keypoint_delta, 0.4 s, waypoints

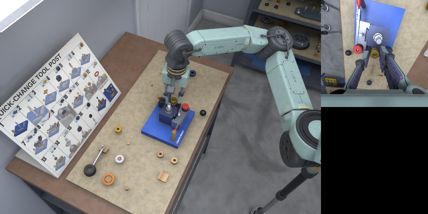R 60 783 624, 0 100 0, -96 0 27, 27. Base. Camera 906, 1 80 60, 100 -1 0

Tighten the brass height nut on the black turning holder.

R500499500487501511512501490 B500500500
